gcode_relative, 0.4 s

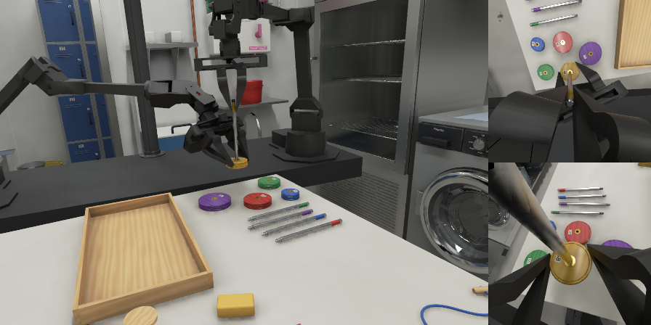R 315 144 79, 63 31 -71, 46 -89 2, 47. L 312 144 199, 3 0 -100, -32 -95 -1, 7. Camera 1004 -85 294, -90 32 -29, 35 94 -5

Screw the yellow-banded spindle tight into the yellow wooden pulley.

T1 G91 G1 X0.5 Y-0.3 Z-0.2 A0.1 B0.1 C-0.1 S41.7
T2 G91 G1 X0.3 Y-0.2 Z-0.2 A0.5 B-0.2 C-18.9 S2.3
